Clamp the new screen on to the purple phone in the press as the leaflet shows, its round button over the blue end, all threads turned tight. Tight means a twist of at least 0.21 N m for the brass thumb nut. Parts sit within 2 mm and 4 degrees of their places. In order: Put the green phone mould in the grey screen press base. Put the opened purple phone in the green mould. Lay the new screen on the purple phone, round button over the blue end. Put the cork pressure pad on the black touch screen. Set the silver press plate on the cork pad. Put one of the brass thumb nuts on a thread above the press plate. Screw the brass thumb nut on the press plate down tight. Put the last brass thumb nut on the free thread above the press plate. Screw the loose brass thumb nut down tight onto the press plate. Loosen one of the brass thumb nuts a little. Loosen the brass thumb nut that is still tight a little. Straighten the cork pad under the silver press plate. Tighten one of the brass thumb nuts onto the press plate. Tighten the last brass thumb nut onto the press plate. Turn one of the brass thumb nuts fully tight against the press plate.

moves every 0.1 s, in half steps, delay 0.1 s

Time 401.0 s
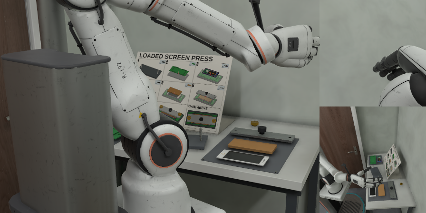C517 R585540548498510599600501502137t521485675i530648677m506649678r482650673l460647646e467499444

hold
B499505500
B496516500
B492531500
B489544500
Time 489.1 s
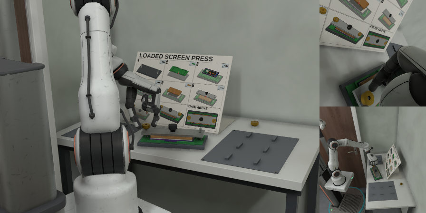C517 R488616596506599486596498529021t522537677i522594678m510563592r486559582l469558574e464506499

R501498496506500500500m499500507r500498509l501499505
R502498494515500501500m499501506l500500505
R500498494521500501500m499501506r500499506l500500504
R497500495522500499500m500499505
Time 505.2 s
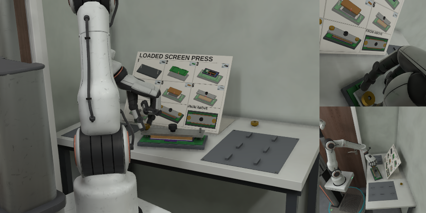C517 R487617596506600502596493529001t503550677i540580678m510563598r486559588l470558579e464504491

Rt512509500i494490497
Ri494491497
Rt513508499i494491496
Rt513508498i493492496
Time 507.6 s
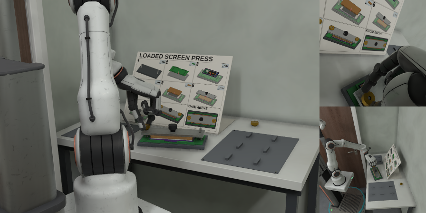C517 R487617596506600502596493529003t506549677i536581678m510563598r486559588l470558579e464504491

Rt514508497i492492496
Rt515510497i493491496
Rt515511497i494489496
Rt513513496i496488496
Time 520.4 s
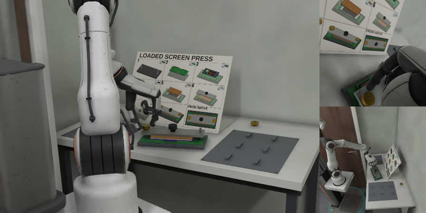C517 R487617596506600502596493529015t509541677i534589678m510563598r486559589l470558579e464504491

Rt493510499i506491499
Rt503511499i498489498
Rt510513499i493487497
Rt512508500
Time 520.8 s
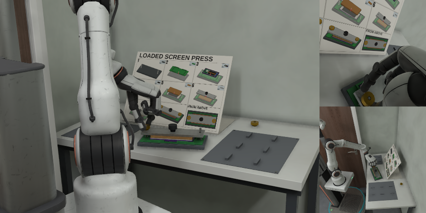C517 R487617596506600502596493529000t503551677i539579678m510563598r486559589l470558579e464504491

Ri495492497
Rt512507499i495492497
Rt513507498i494492496
Rt514508498i493492496
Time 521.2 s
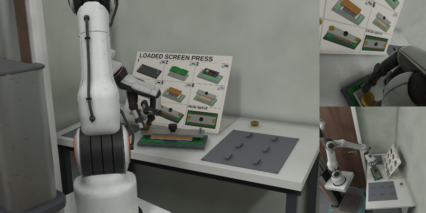C517 R487617596506600502596493529003t507549677i536581679m510563598r486559589l470558579e464504491

Rt515509497i492492495
Rt515510497i492491496
Rt514512496i493489496
Rt513513496i495488496
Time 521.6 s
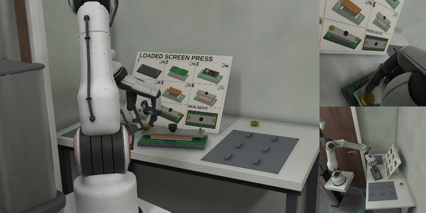C517 R487617596506600502596493529011t515543677i526587679m510563598r486559589l470558579e464504491

Rt506500500i496501500
Rt504498500i499503500
Rt502496500i500504500
Rt499497499i502503499
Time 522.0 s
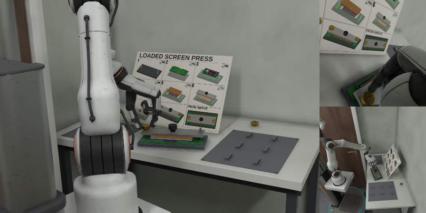C517 R487617596506600502596493529016t521540677i522590679m510563598r486559589l470558579e464504491

Rt491500500i508500500
Rt485505500i515496500
Rt483509500i516492500
Rt489510499i510491499
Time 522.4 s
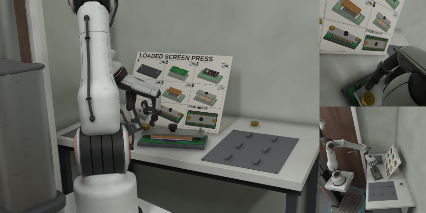C517 R487617596506600502596493529014t509541677i535589679m510563598r486559589l470558579e464504491

Rt499510499i501490498
Rt508512499i495488497
Rt511513499i493487497
Rt512508500i494491498
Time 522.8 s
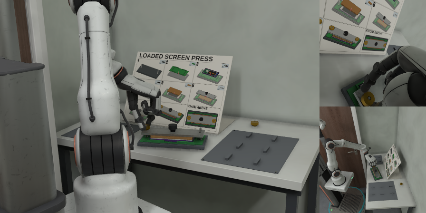C517 R487617596506600502596493529000t503550677i539579678m510563598r486559589l470558579e464504491

Rt512508499
Rt513508498i494492496
Rt513509498i493491496
Rt514509497i493491495
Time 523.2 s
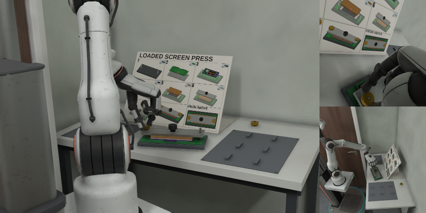C517 R487617596506600502596493529006t508547677i534583679m510563598r486559589l470558579e464504491

Rt514510497i493490496
Rt513512496i493489495
Rt512513496i494488496
Rt510514496
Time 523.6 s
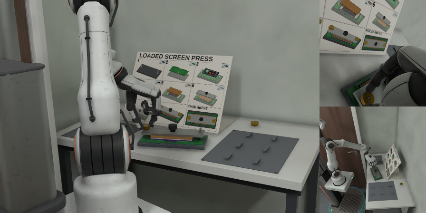C517 R487617595506600502596493529011t517543677i525586678m510563598r486559589l470558579e464504491

Rt503498500i498502500
Rt501495500i500505500
Rt500495500
Rt494498500i506503500
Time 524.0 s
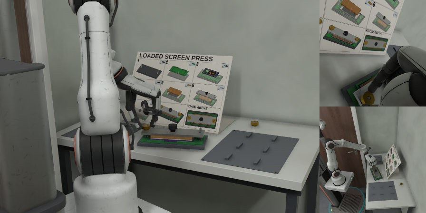C517 R487617596506600502595493529016t521540677i522590678m510563598r486559589l470558579e464504491

Rt487502500i513498500
Rt482507500i516493500
Rt485509500i513491500
Rt495510499i505491499
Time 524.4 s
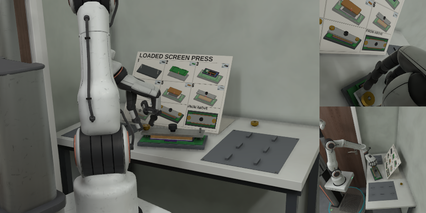C517 R487617596506600502596493529012t505543677i538587679m510563598r486559589l470558579e464504491

Rt505512499i497489498
Rt511513498i493487496
Rt512508500i494491498
hold
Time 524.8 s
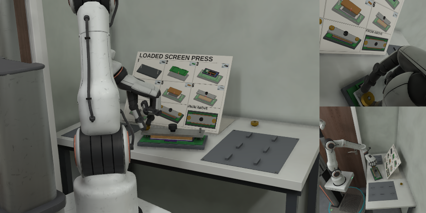C517 R487617596506600502596493529000t504551676i538579678m510563598r486559589l470558579e464504491

Rt512507499i494492497
Rt513507498i494492496
Rt514508497i493492495
Rt514509497i492491495
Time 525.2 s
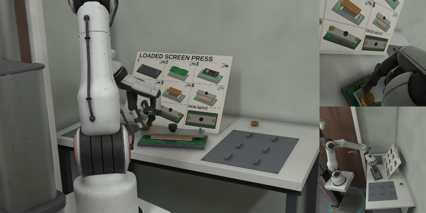C517 R487617596506600502596493529005t509547677i534583678m510563598r486559589l470558579e464504491

Rt514510497i492490496
Rt514512497i494489496
Rt512514496i496488496
Rt506500500i497501500
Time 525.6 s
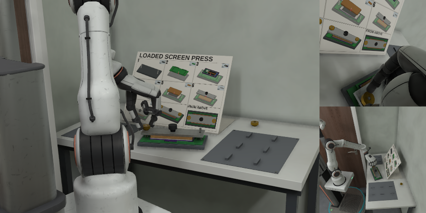C517 R487617596506600502596493529012t517543677i524587678m510563598r486559589l470558579e464504491

Rt503497500i498503500
Rt502496500i500505500
Rt498497499i504503499
Rt490501500i510500500
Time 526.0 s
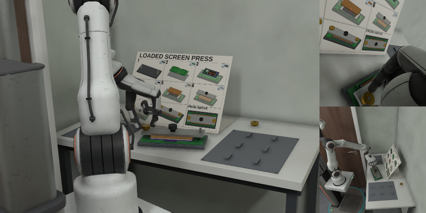C517 R487617596506600502596493529018t520539677i523591678m510563598r486559589l470558579e464504491

Rt483506500i515495500
Rt483509500i515491500
Rt491510499i508491499
Rt502511499i500490498
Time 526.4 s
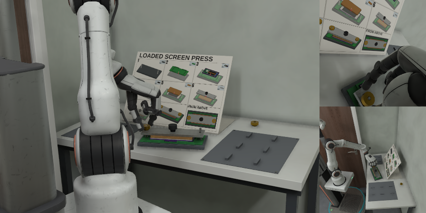C517 R487617596506600502596493529006t501547677i541583678m510563598r486559589l470558579e464504491

Rt509512499i494488497
Rt511512499i493487497
Rt512508500i494491498
Rt512508499
